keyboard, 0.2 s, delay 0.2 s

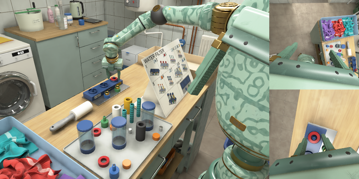R -107 536 1049, 3 97 22, 99 0 -12, 50. L 129 155 210, -41 91 -11, -52 -13 84, 110. Base. Camera 598, 1 51 86, 100 -3 0

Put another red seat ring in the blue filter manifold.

R> a4 r9 s40 k1 q2 z5
